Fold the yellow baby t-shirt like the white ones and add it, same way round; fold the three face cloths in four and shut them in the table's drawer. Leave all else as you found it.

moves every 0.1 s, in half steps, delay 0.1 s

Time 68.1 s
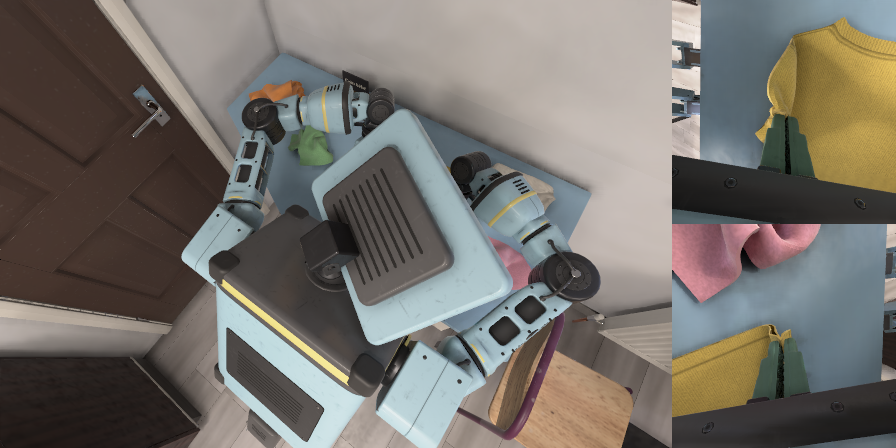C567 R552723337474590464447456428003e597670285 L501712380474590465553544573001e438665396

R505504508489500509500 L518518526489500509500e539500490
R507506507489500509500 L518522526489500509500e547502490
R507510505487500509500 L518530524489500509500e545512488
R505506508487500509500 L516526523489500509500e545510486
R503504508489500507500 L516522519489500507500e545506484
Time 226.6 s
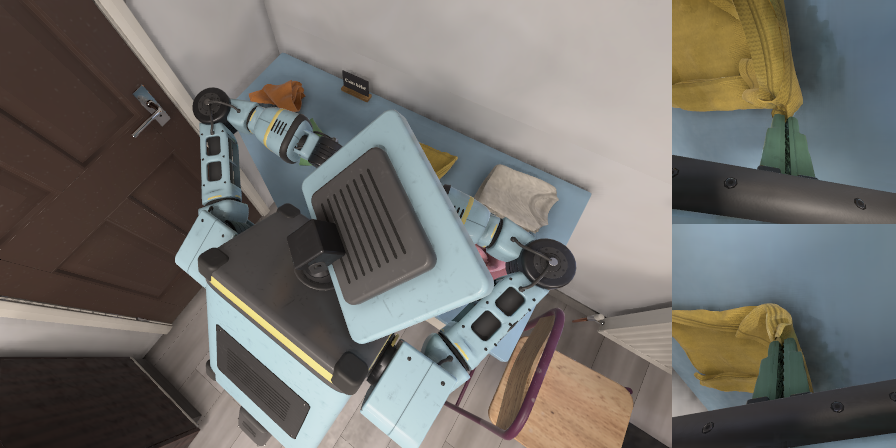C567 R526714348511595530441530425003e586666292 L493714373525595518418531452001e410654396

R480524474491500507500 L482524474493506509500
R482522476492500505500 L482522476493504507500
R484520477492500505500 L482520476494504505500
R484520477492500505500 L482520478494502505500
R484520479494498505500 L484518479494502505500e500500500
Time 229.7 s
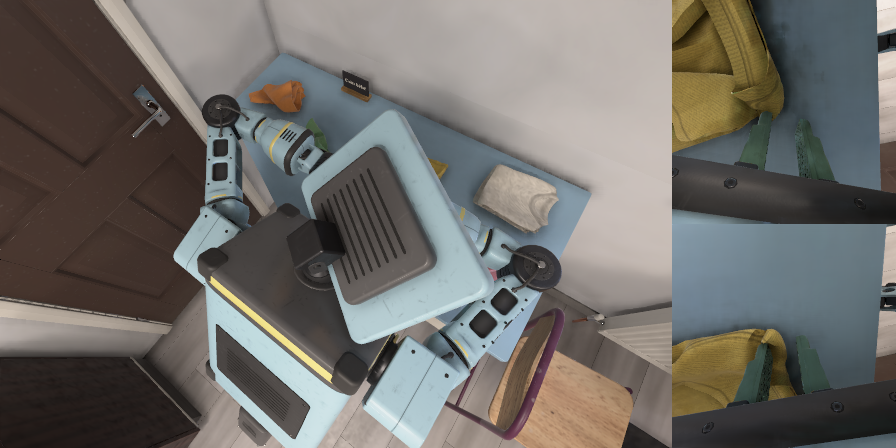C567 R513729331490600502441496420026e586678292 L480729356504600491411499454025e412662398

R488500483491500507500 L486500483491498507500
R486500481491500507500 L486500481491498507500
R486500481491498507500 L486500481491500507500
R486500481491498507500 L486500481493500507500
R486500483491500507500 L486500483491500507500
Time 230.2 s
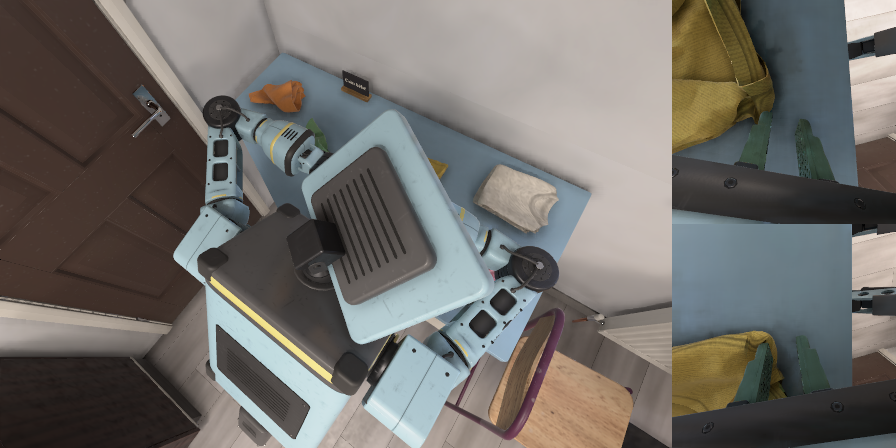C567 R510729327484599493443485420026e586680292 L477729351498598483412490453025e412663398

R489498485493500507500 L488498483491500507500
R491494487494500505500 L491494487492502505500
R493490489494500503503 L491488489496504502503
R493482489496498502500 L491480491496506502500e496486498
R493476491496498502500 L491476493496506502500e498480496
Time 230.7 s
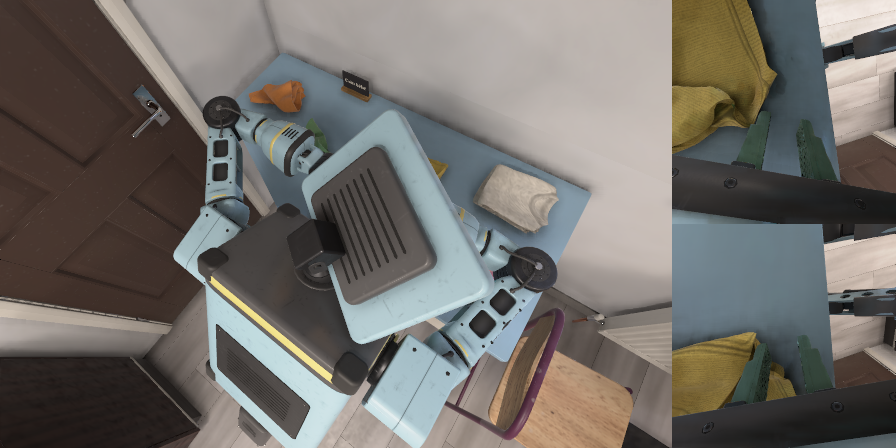C567 R507727323480597487443478421029e585682292 L474727347493597477412483456028e411663398

R495472492496500502500e502484502 L493474495496506502500e496486496
R497474494496500502500e500482502 L494476497496506500500
R500482496498500502500 L498484498
L500496498498502500500
hold
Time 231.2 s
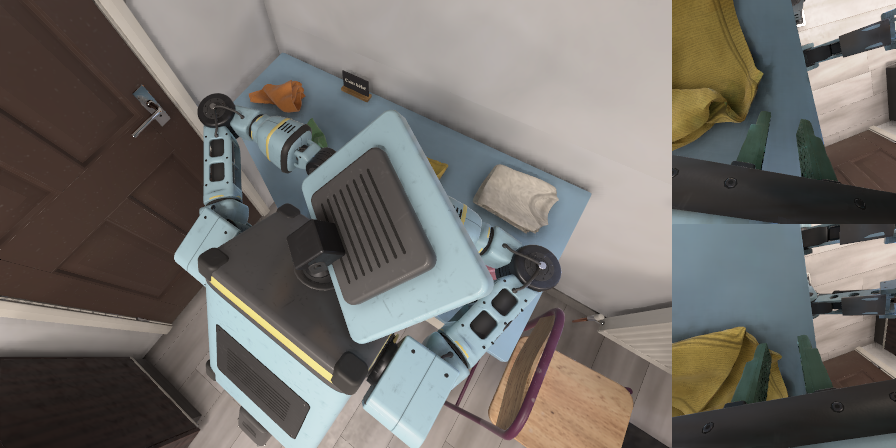C567 R506721321478596484444475421029e585678292 L472721346492596474410482460028e410660397

hold
R506490503500514496500 L498492504502512498500
R515478507499526492503 L499486506506522495503
R523470512499532492500 L499482508506528495500
R531470515497532492500 L499482510506528495500
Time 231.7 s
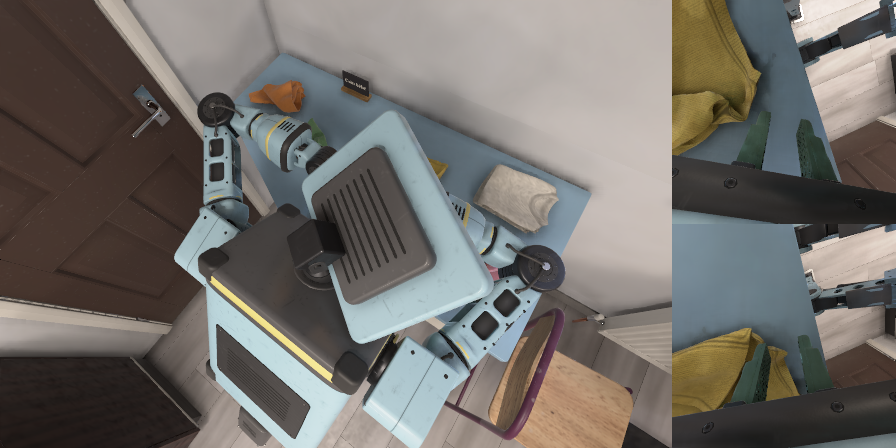C567 R509718322480597487434476429032e586676292 L472719347491597477406484470028e410659397

R540470521497532490500 L501482512505528493500
R546470524499532490500 L501484514505528493500
R548474526499532492500 L501484516506528495500
R551478528497532492500 L502484520506528495500
R551484530497532490503 L504484522506528495500
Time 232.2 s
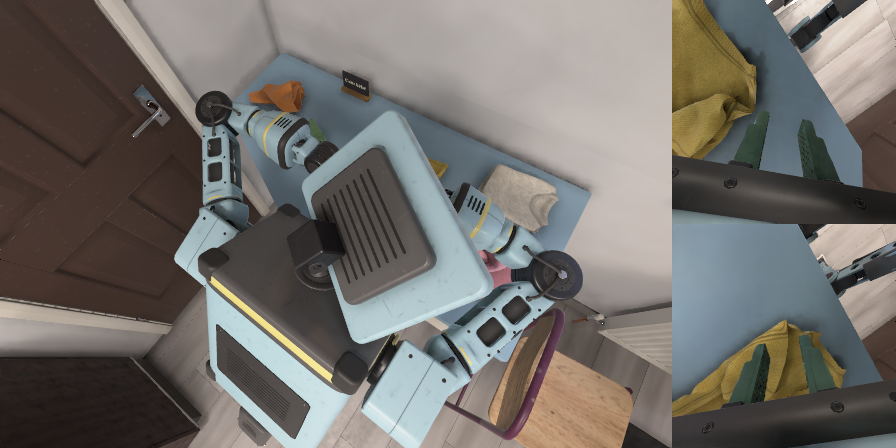C567 R520711328484598491414481452032e589669287 L473715351491598484401490496031e410657397

R549490530499532490500e507480487 L504484524505528493500
R547496530501530492500e507482485 L504484526505528493500e492492497
R545498530501530494500 L505484530506528495500e492488497
R545500530504530496500 L507486534506528495500
R545502532504528496500 L507488534505528493500
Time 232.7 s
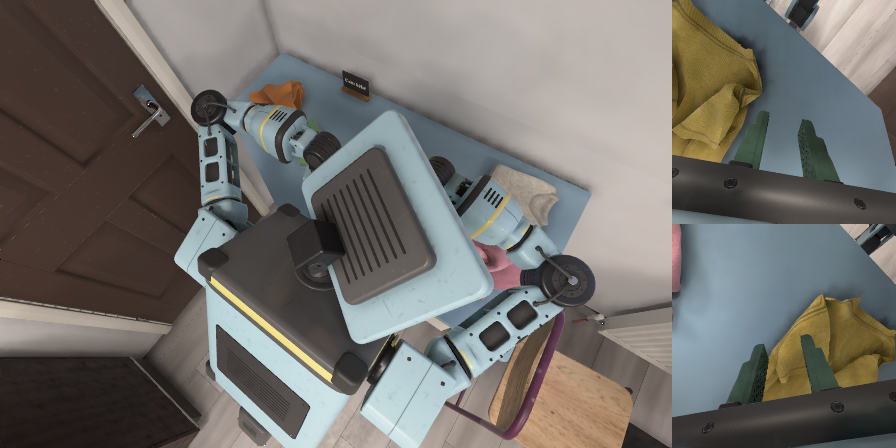C567 R533709336489599494403488479035e591665284 L474710358493599491403495522031e409655396

R545500534503528494500 L507486536505528493500
R547500536503528494500 L509486537506528495500
R549500536503528494500 L512488541506528495500
R549500536504528496500 L512488543505528493503
R550498538504528496500 L512488547505528493500
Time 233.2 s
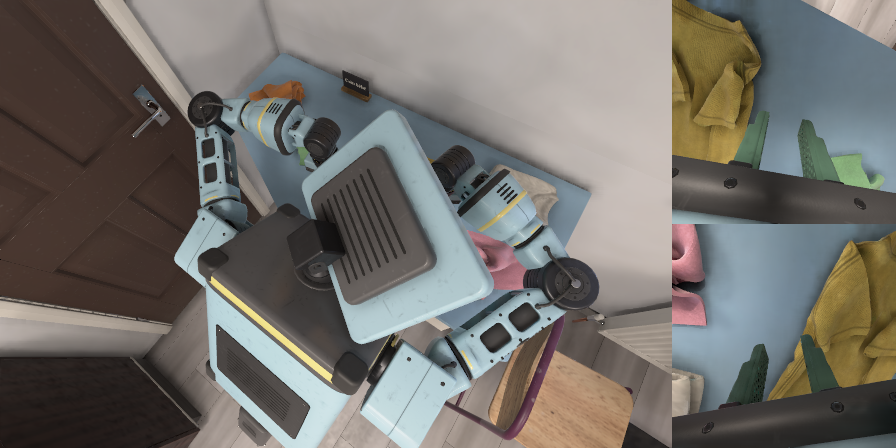C567 R546709346493600500400493505035e592665282 L476707368497600497412499547032e406656396

R550500542503528494500 L512490545506526495500
R552500542503528494500e495488507 L508494527504516498500
R552500544503528494500 L503498510
R554498543503528494500
R554500545504528496500
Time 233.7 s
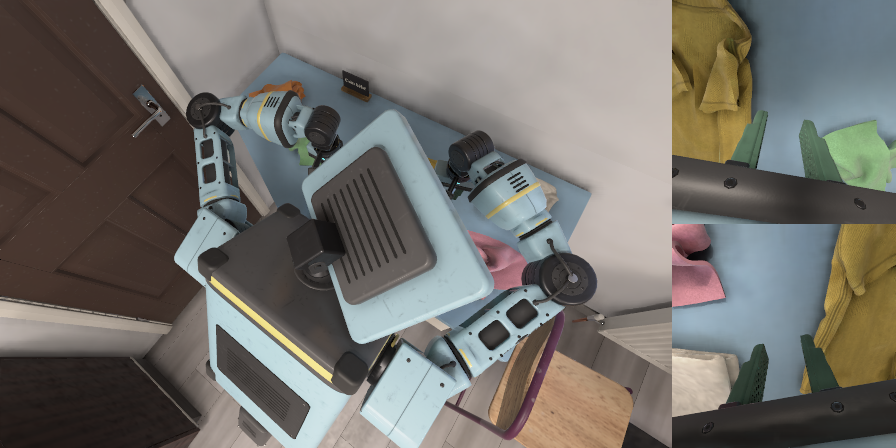C567 R560709357498600504405497531035e591663284 L478705376500600500420500560034e405657396

R556500547506530495500
R554500547505530493500
R557500549503528494500
R552500548503526494500
R533500529502516496500
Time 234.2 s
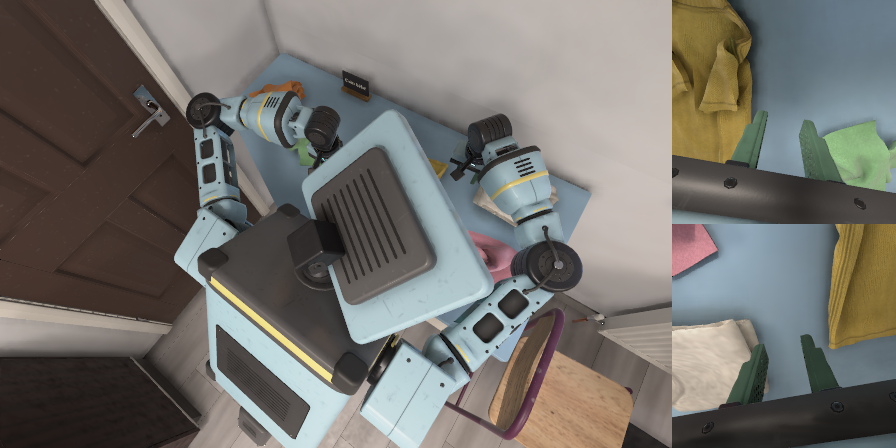C567 R575709370504600506417500556035e587663290 L478705376500600500420500559034e405657396

hold
R500498500502500500500
hold
R500502502 L502502500500502500500
R493506511e493494507 L512506495500516500500
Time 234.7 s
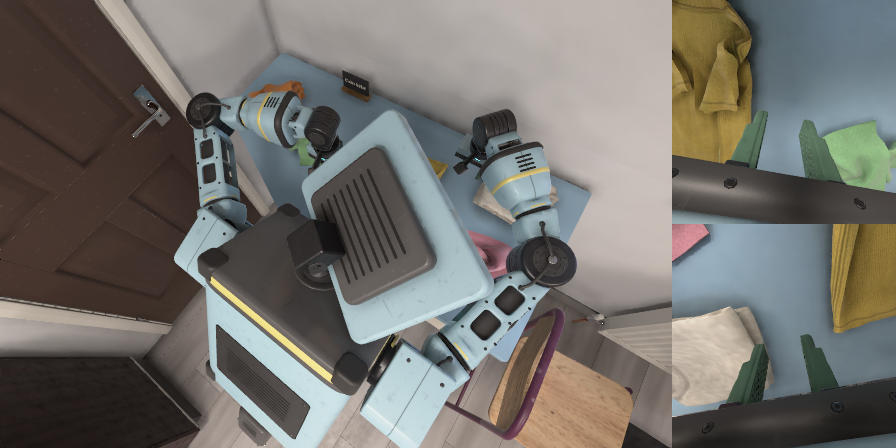C567 R577709372505600507420500560035e585663292 L478705376500600500420500559034e405657396

R487512517 L523510488500528500503
R486512521 L529512483500534500500
R486516521 L529512485500534500500
R486514523 L529512485500534500500
R484514524 L529512485500536500504e532502503
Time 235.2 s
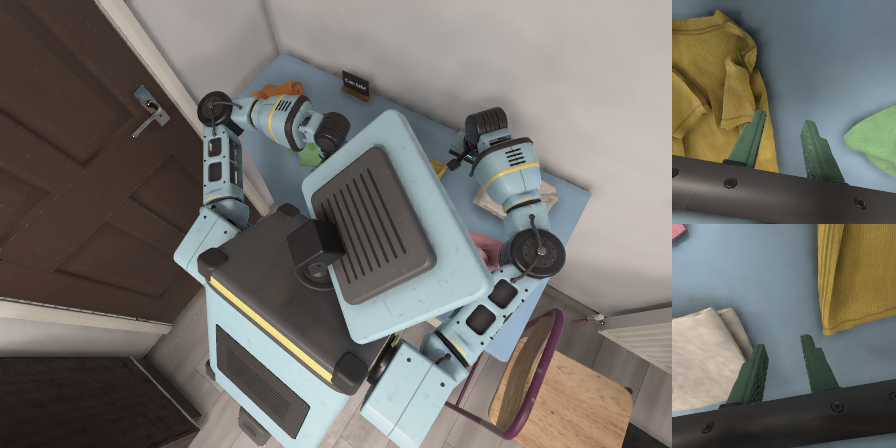C567 R574712377505600507420500559035e582664296 L485708372500600500438500579037e411658397

R486514521498500500500 L529514485500536500500e532498501
R486514521 L527514486500534500500
R486512521 L527512484500534500500
R486512521 L529510485500534498503
R484514522 L529512485500534500500
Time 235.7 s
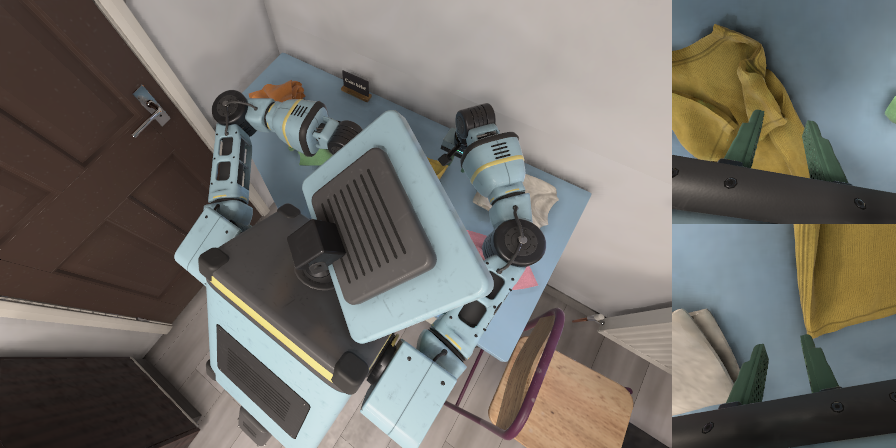C567 R570715383505600506420500559035e576666303 L492711368499600500467500594044e421659398

R484514522 L529514485500534500500
R486514523 L529514485500536500500
R486514523 L527512486500536500504
R486514521 L527512484500534500500
R488512519500500502500 L527512486500534500500
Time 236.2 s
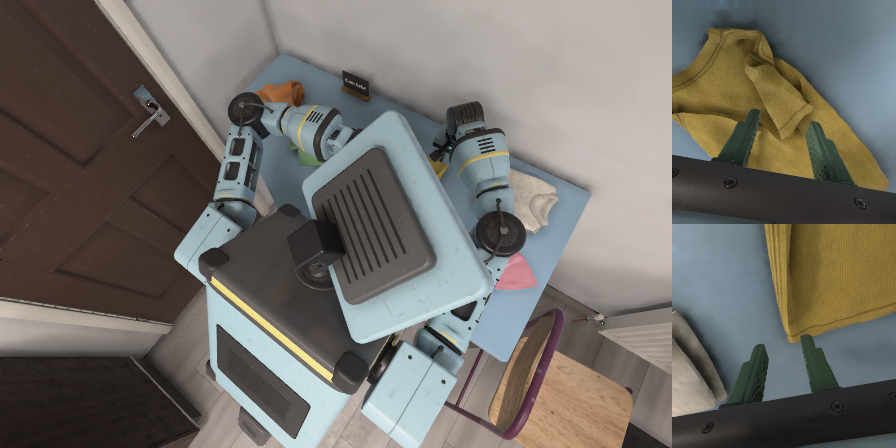C567 R566719389505600506420500559035e569668308 L500715364499600500499500600048e430661397

R491508513 L529514485500534500500e532504495
R496502504500500500500 L529514485500534498504e532500493
L529512483502534498500e532504493
L527512484502534500500e534510493
L529512485500534500500e532510493
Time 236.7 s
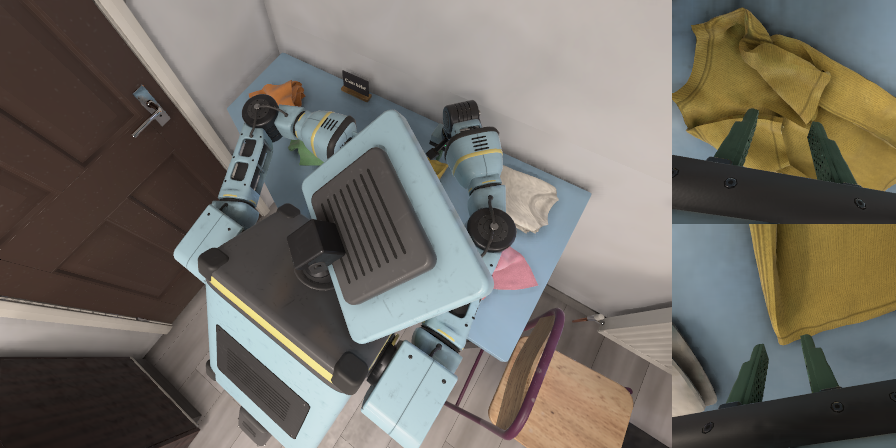C567 R565721391504600506420500559035e565669311 L507718360500600500531500595052e439663396

L529514485500534500503e528506494
L527512486500534500500
L525510486500532500500
L515508491500520500500
L506502497
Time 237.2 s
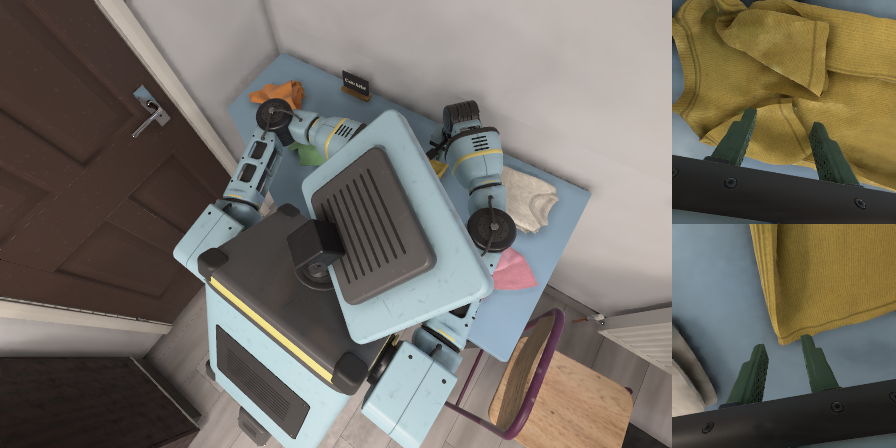C567 R565721391504600506420500559035e565669311 L515722356499600500558501581055e447665394

hold
L500500500
R500502500 L500502500500500500503
R502508500 L500508500
R502518500498500500497 L500514498
R504522500 L500518498
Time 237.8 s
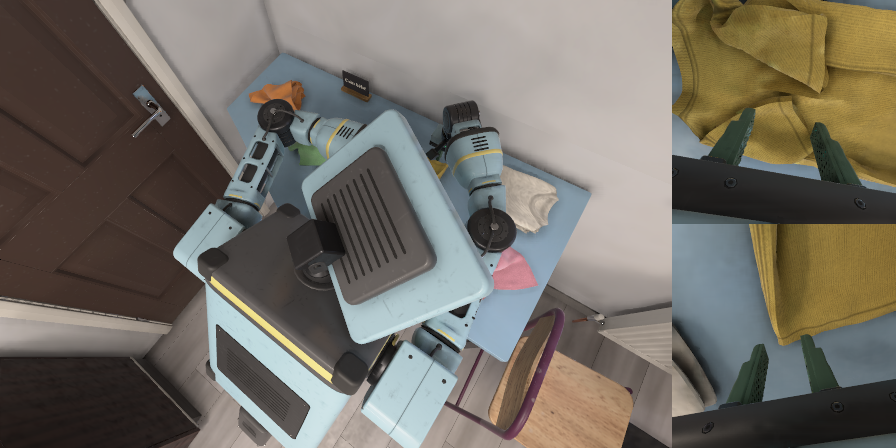C567 R565721391504600506420500559035e565669311 L515722356499600500559500580058e448666394

R502522500 L498518498500500500503
R504520500 L498518496
R504520498500500500496 L498518496
R504522498 L500518498
R504522500 L500518498500500500504
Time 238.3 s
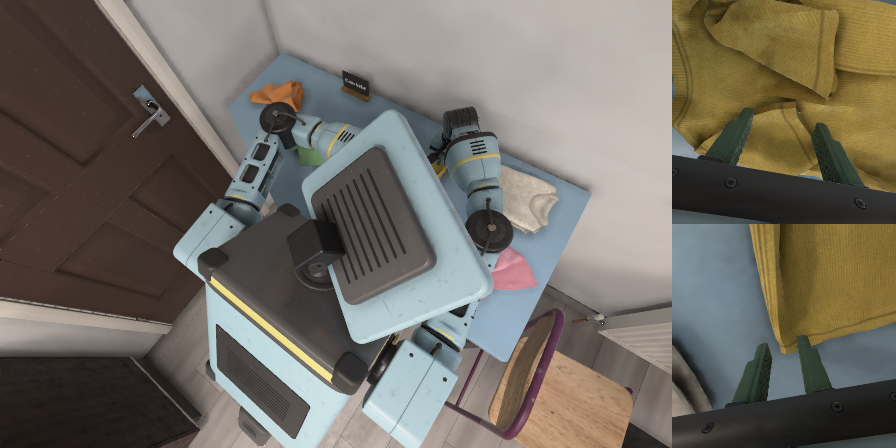C567 R566727391504600505420500559028e565672311 L514727356499600500559500580061e448668394

R504522500498500502500 L500518498
R502520500 L498516498
hold
R500504500500500500497 L500504500
hold
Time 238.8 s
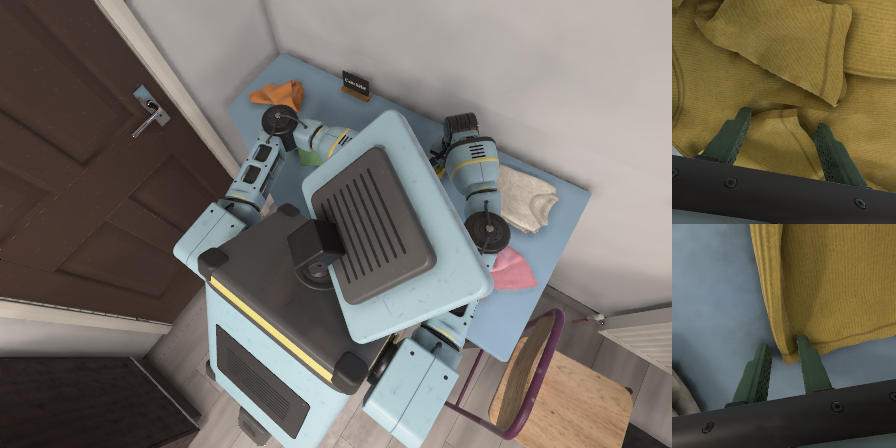C567 R567732391503600504420500559028e564675311 L514731355499600500559500580065e448671394

hold
hold
hold
R498500500500500500496 L500500500500500500496
R496500502
R496500502500500500496 L500500500500500500496
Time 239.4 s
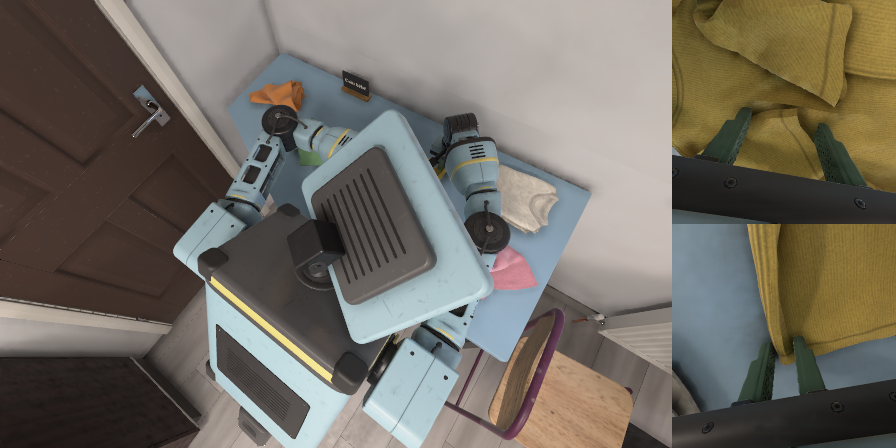C567 R566732391503600504420500560021e564675311 L514731355499600500559500580061e448671394

R496500502
R498500502500500500496 L500500500500500500496
R498500502
R498500500500500500497 L500500500500500498496
R500500500
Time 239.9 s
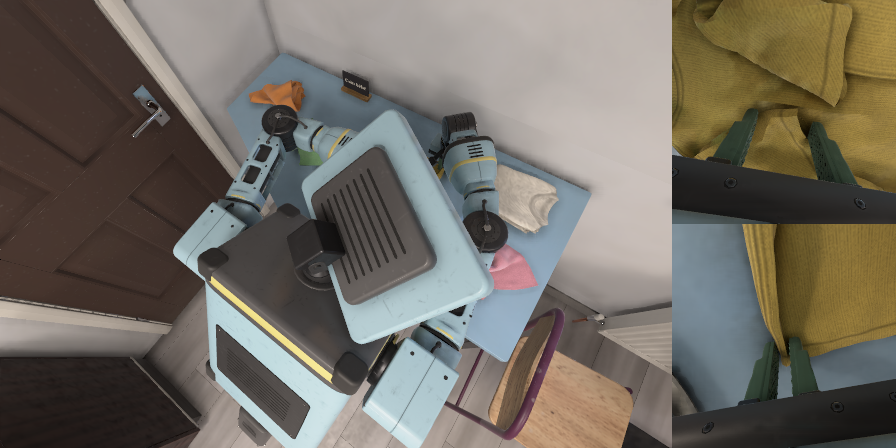C567 R566732391503600504420500559013e563675312 L514731355499600500559500580053e448671394

L500500500500500500496
R500500500500500500497
L500500500500500500496
hold
R500500502 L500500500500500500496
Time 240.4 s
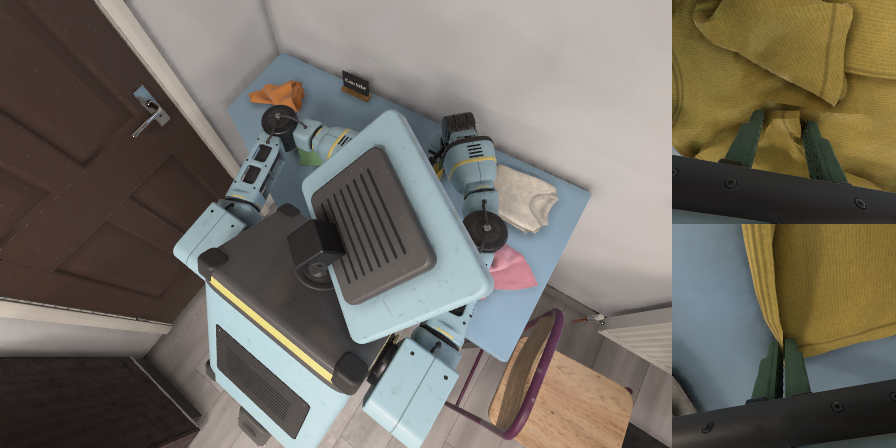C567 R565732391503600504420500559004e563675312 L514731355500600500559500580041e448671394

hold
L500500500500500500496
hold
hold
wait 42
R500500500500500500497 L500500500500500500496
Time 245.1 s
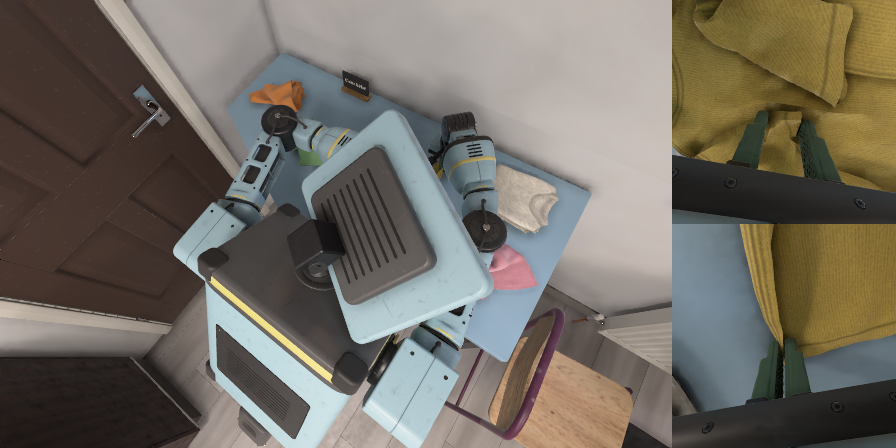C567 R565732391503600504420500559004e563675312 L514731355500600500559500580033e448671394

hold
L500500500500500500496
hold
hold
hold
R500500500500500500506
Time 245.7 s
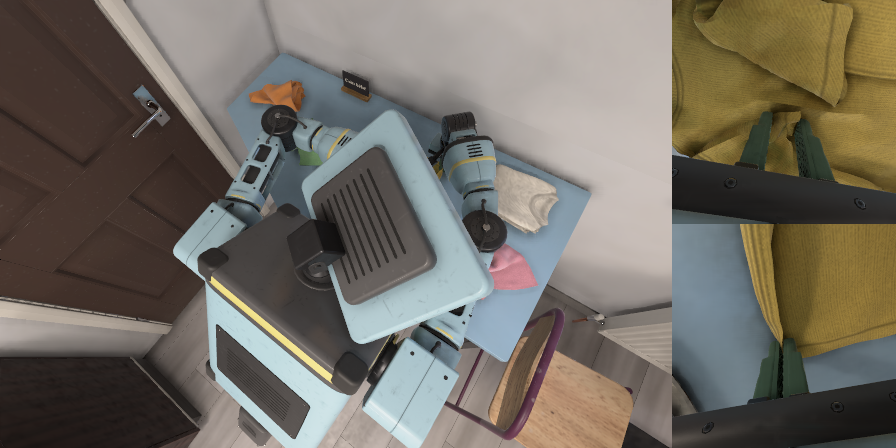C567 R565732391503600504420500559002e563675312 L514731355500600500559500580025e448671394

hold
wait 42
L500500500500500500496
hold
L500500500500500500496
hold
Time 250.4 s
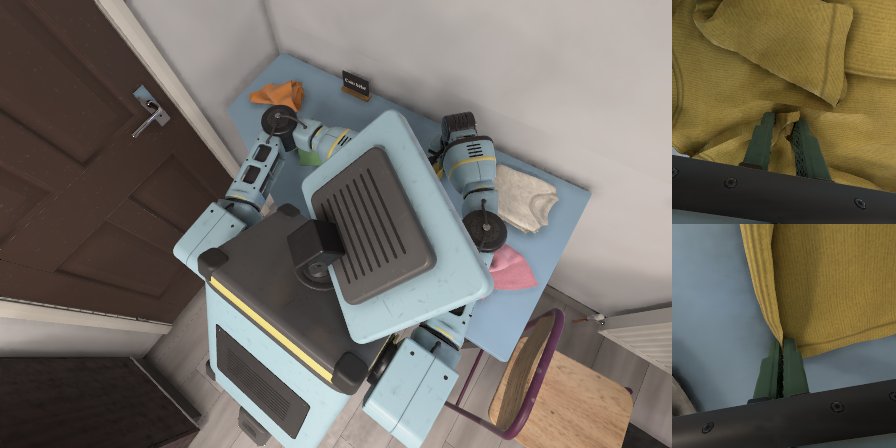C567 R565732391503600504420500559002e563675312 L514731355500600500559500580021e448671394

L500500500500500500497
hold
L500500500500500500496
hold
L500500500500500500497
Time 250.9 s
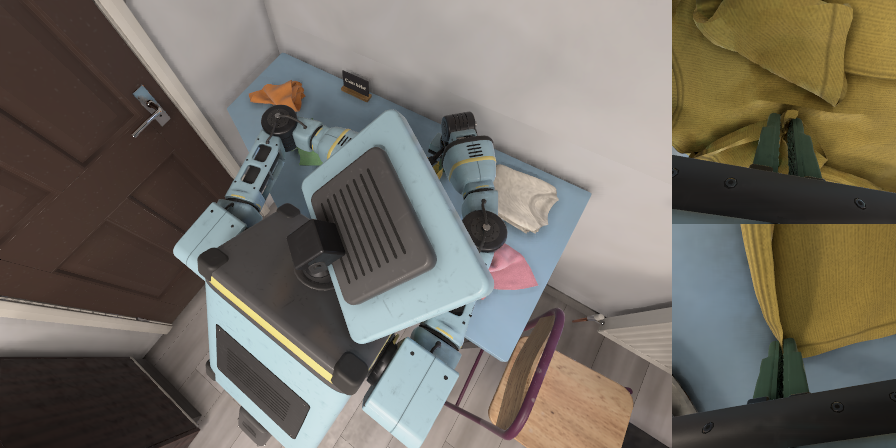C567 R565732391503600504420500559002e563675312 L514731355500600500559500580010e448671394

hold
L500500500500500500497
hold
hold
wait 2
L500500500500500500506
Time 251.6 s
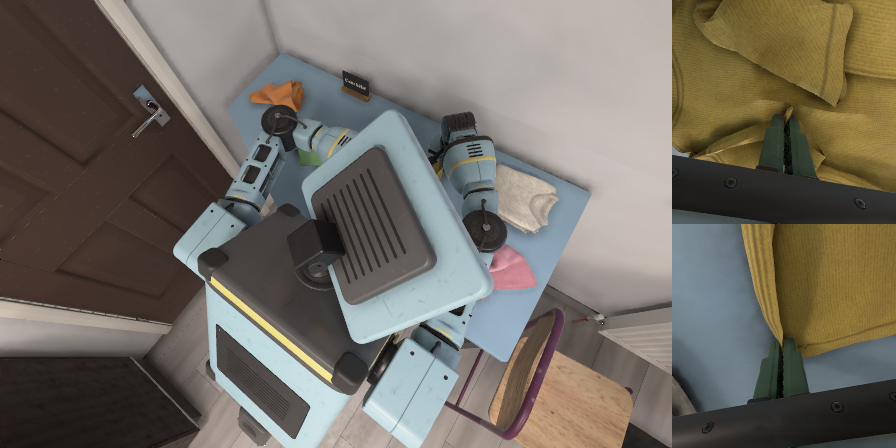C567 R565732391503600504420500559002e563675312 L514731355500600500559500580003e448671394

hold
hold
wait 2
R498492500 L498490500
R496484500502500498500 L496480502
R496480502e504482496 L494478503
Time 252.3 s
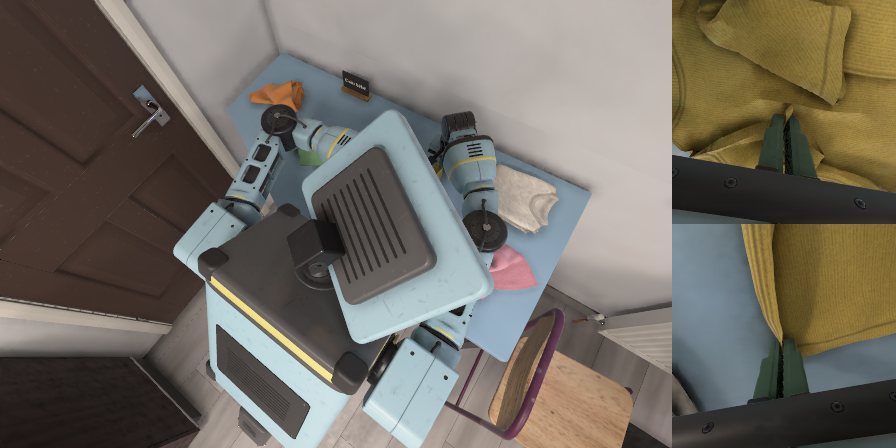C567 R565731392503600504420500559002e563675312 L514730355500600500559500580004e448671394

R496482502 L494480503
R494486505502500500500 L494482503
R492490505 L492486503
R492492505 L490490503
R490492505502500498500 L488494505
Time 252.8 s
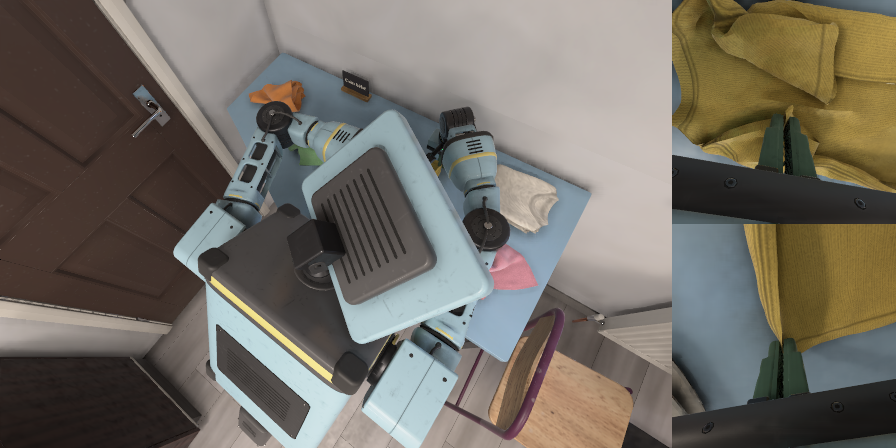C567 R564727392504600506420500559002e563672312 L512725356500600500559500580004e446668395

R491494507 L486496505
R489496509502500498500 L482494506e484490503
R485498509502500498500 L480494506
R485496509504500498500 L480496506
R485498509 L480498504
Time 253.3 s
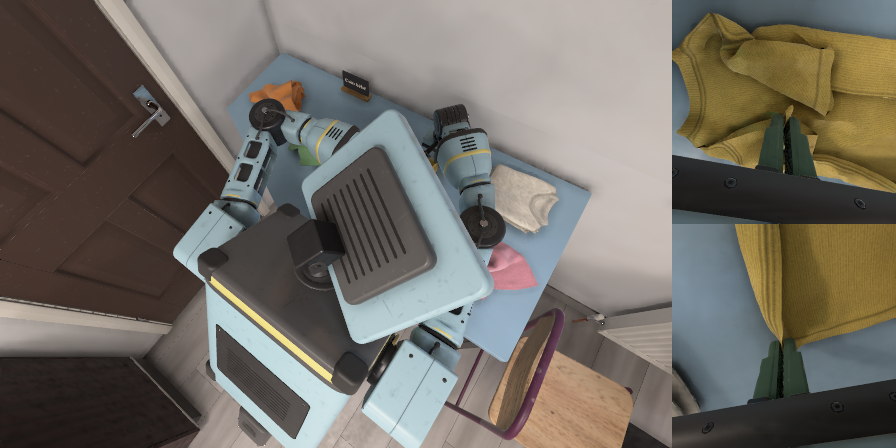C567 R560726394506600508420500559002e561671313 L508724357500600500559500580004e442667396

R487498509502500500500 L480498504
R485498509502500498500 L480498506
R485498509 L482498506
R485502509502500498500 L484500505
R489506509 L486504505
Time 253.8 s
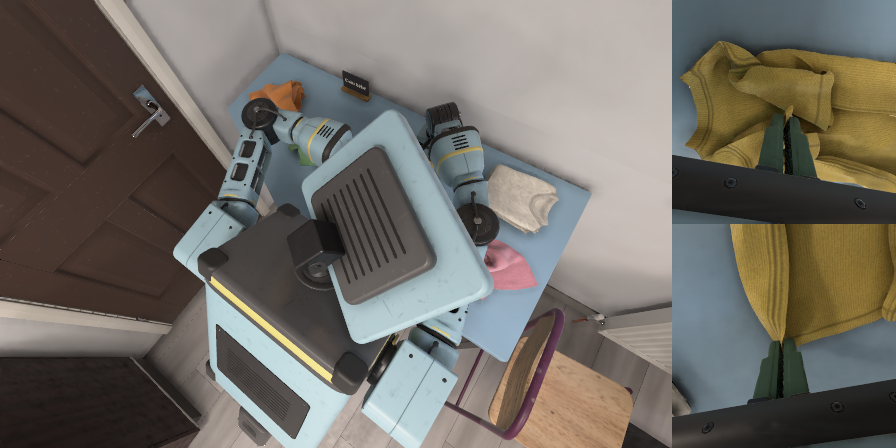C567 R556725397507599510420500559002e558671315 L503723359500600500559500580004e436667397

R489508509502500500500 L488508503
R487510509 L488510503
R487514509502500498500 L488512505
R489514507 L490514505
R492508505
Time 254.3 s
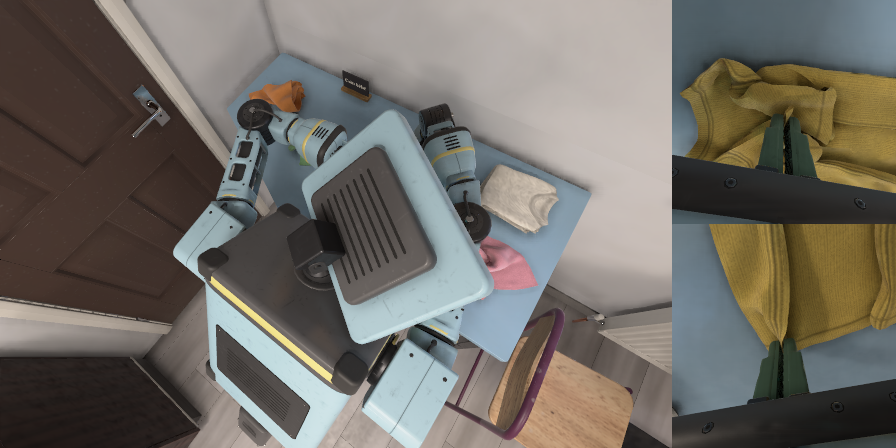C567 R553728399508599511420500560002e555672316 L499726360500600500559500580004e433668398

L498504500
hold
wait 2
R500500500500500500510 L500500500500500500510
R500500500500500500506 L500500500500500500508
hold
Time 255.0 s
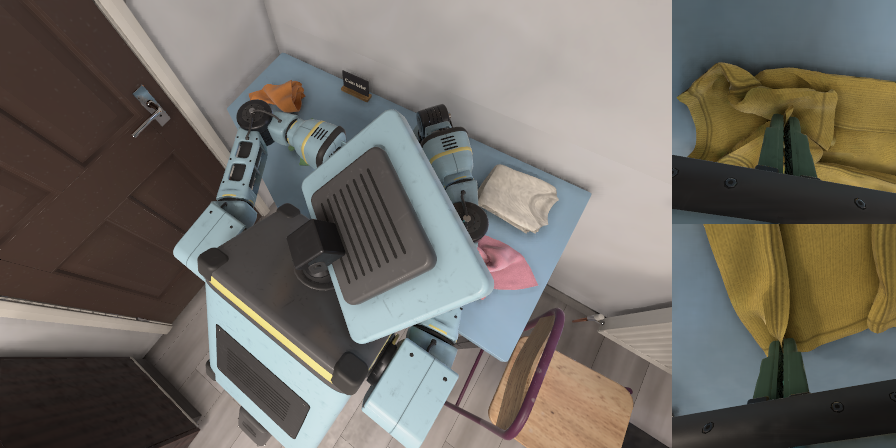C567 R552729400509599511420500560004e554673317 L499727360500600500559500580007e432669398

hold
hold
hold
hold
hold
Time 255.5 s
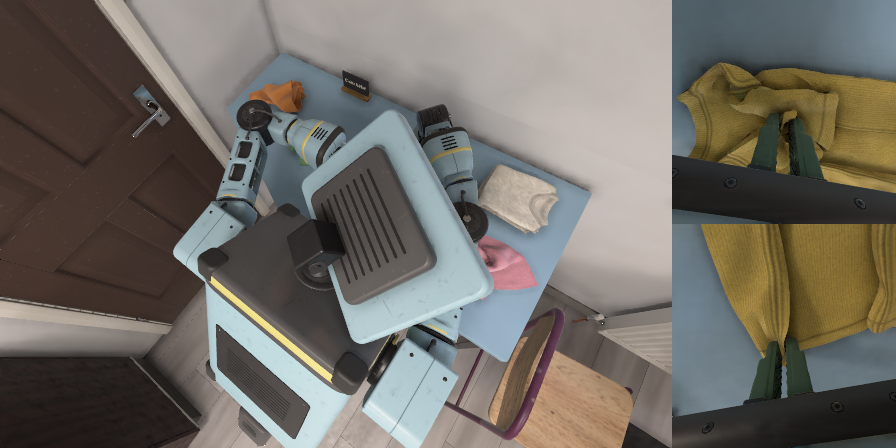C567 R552729400509599511420500560007e554673317 L499727360500600500559500580012e432669398

R500500500500500500508 L500500500500500500513
hold
L500498500
hold
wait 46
R498500500500500500507 L500500500500500500512
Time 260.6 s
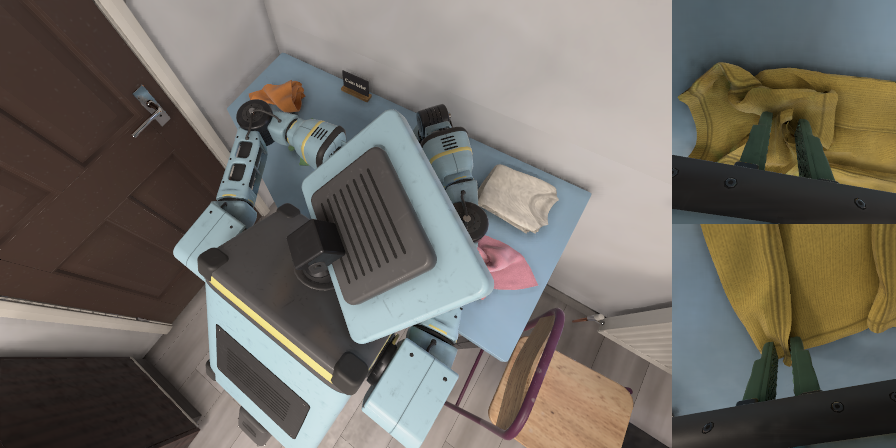C567 R552729400509599511420500560015e554673317 L499726360500600500559500580025e432669398

hold
R496500502 L500500500500500500518
R492498505
R489496507502500500500 L498498502
R487490509 L496490502
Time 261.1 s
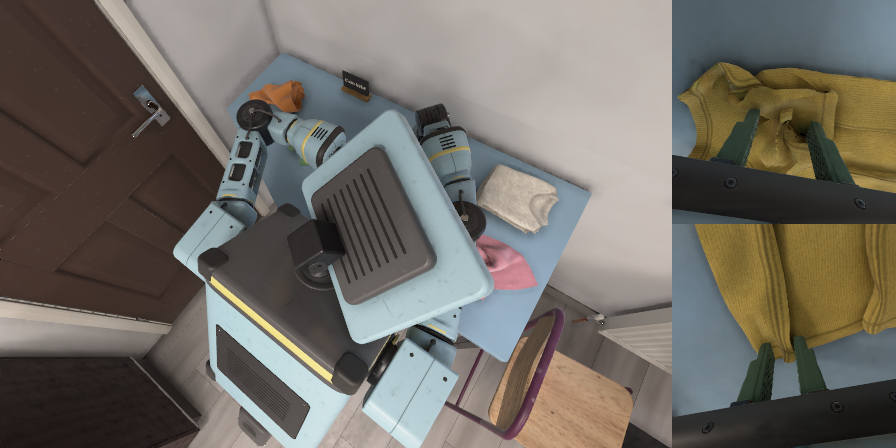C567 R551728400509599511420500560022e553673317 L499726360500600500559500580050e432669398

R487484507502498498500 L496480504
R490476501500496498500 L497470508
R497468494500494500503 L495462510
R503458488498494500500 L495464510e490476499
R505452484498492500500 L495472510
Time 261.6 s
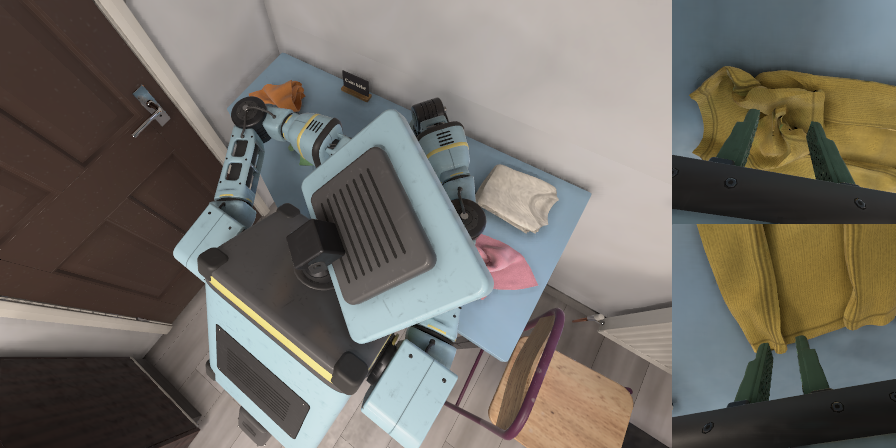C567 R549722401509599512418500557025e552670317 L498719362500600500559500580050e430666398

R504452482498492500500e523468488 L495484510
R506460479498492500500 L495492512500500502497
R506470475496486500500 L497496512
R505476471496478500503 L497496512500500500500
R507478465496474500500 L497498514
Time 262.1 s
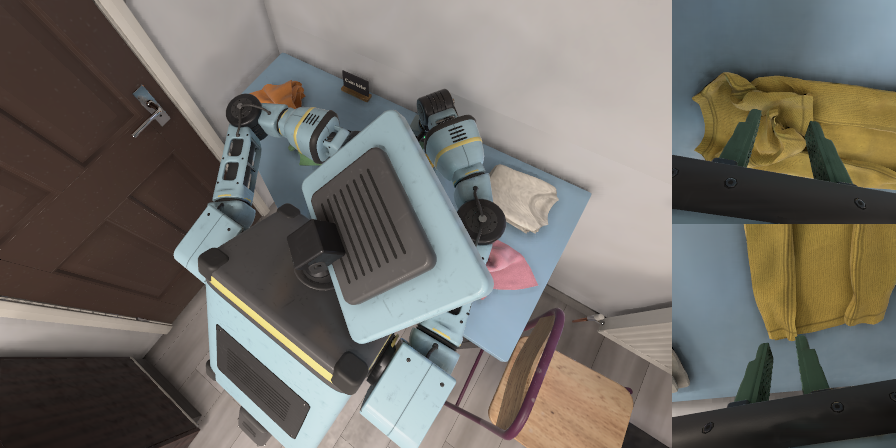C567 R550712395508599511412502548027e559664314 L497716365499600500560501580047e428663398

R506480459494474503500 L497498514
R508482455494474503500 L497498514
R508484449494474501500 L497498516500500500497
R509484443496474500500 L497500516
R509484439496474502500e550488457 L497500514
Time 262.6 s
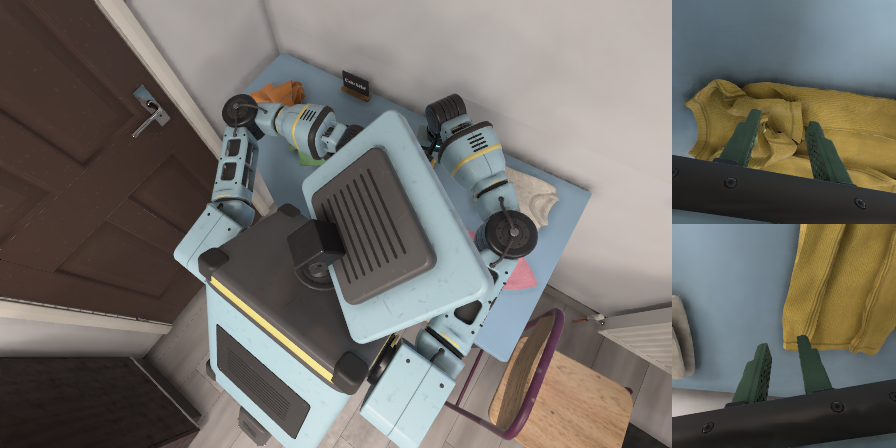C567 R552706383505600509403503525028e571661306 L496715369500600500559501580044e425663398

R510484433494476503500 L499500508
R510486429494476501503 L498500504
R511490423494474501500
R513490417494474503500
R512490413494474503500
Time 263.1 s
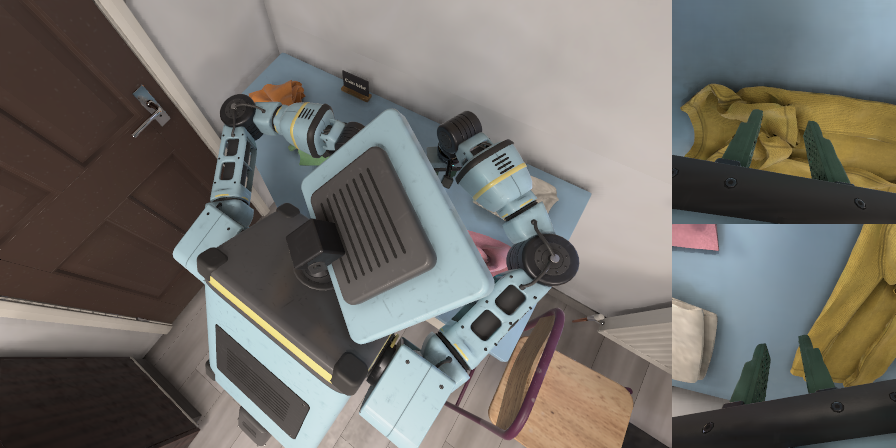C567 R555703364502600506400502501031e584660293 L495715371500600500559500580044e424663398

R514492408494474501500e542498434
R514494404494474501500e542496426
R513494398494476503500
R515494394494476503500
R515498398494476501500
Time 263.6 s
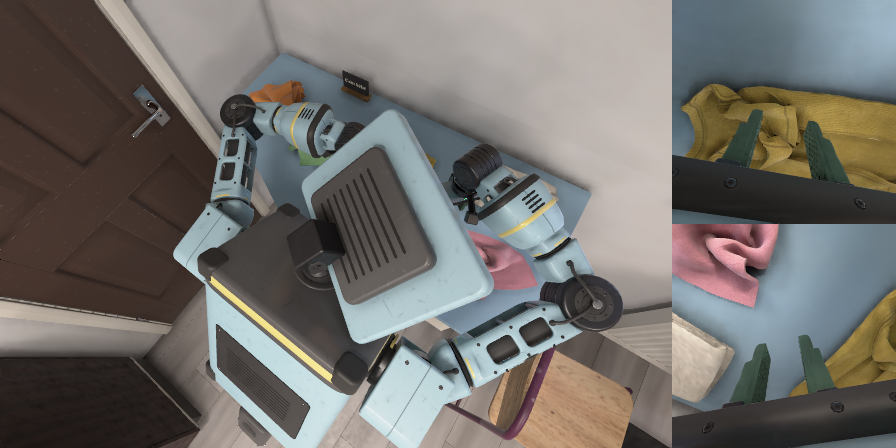C567 R559700338501600502403501477031e596660273 L495715371500600500559500580044e424663398

R508500437496484500500
R502500478 L500500500
hold
hold
hold
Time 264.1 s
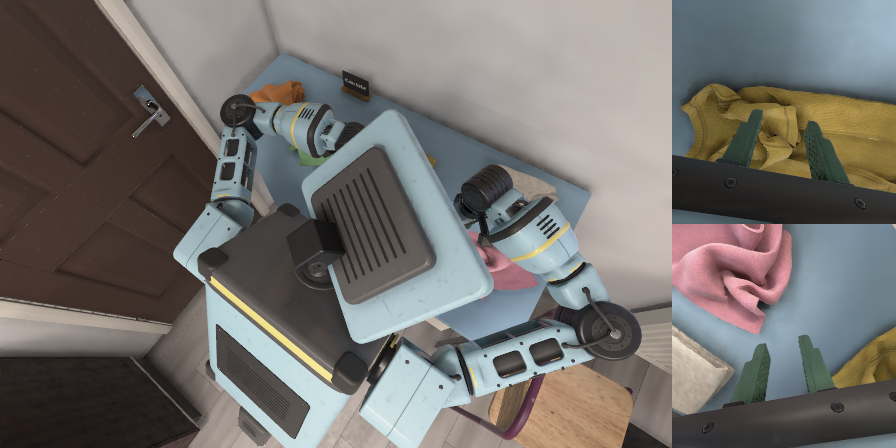C567 R560700327500600500405501468031e600661262 L495715371500600500559501580044e424663398

hold
hold
L502500498
hold
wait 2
L516510499500500500497
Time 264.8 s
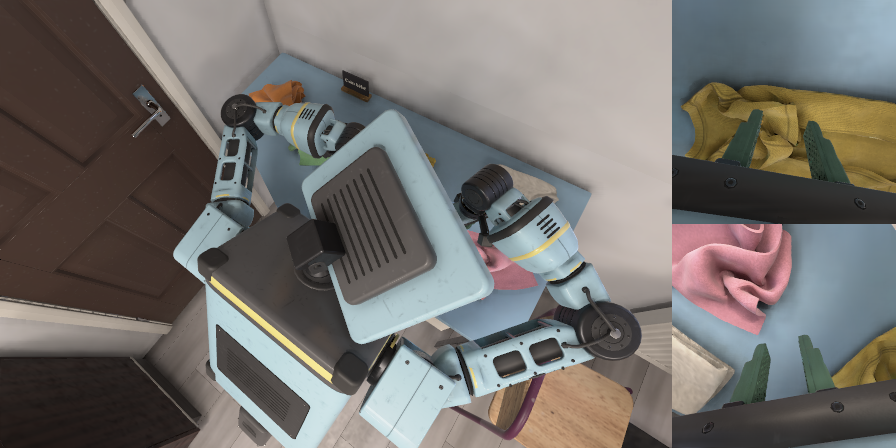C567 R561700327500600500405500468031e600661262 L496715370500600500559500580044e424663398

L534520497500500500496
R502502500 L538524497
L532524499500500500496
R500500500 L526524500
L520522498
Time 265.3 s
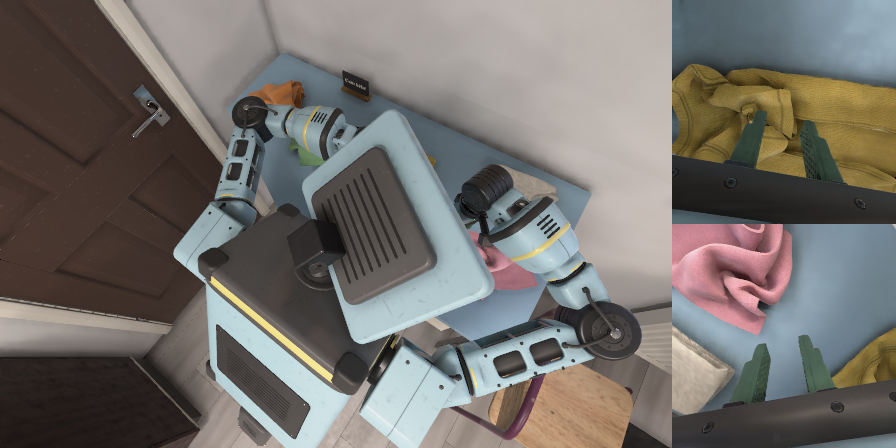C567 R561701327500600500405500468031e600661262 L503720370500600500559501580036e431666398

L514522499
L508522499
L506522499
L504522500
L504522500e504504500
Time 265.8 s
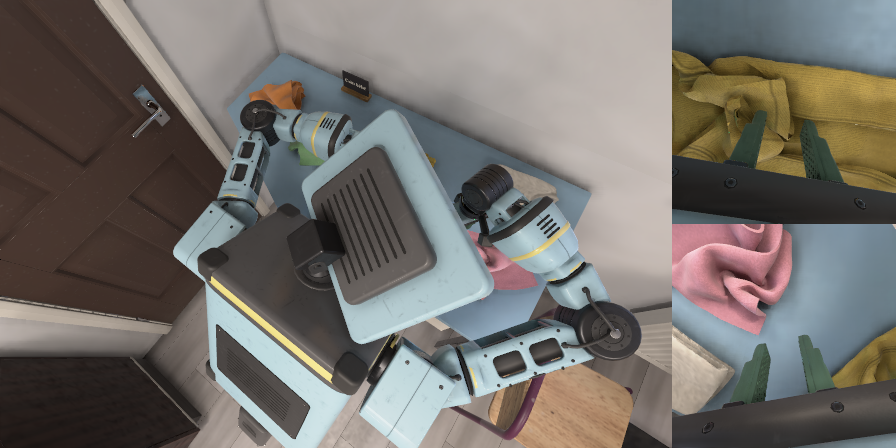C567 R561700327500600500405500468031e600661262 L506726370500600500560501580036e435669397

L502522500
hold
L500504500
hold
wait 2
L498500498500500500496
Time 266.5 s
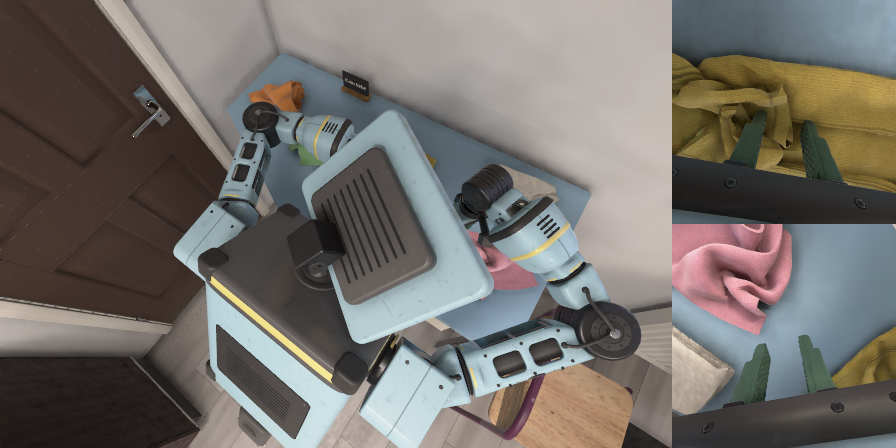C567 R561700327500600500405500468031e600661262 L507730369500600500559500580036e435670397

L497500494
L495500494500500500496
L495500494
L496500496500500500496
L498500496
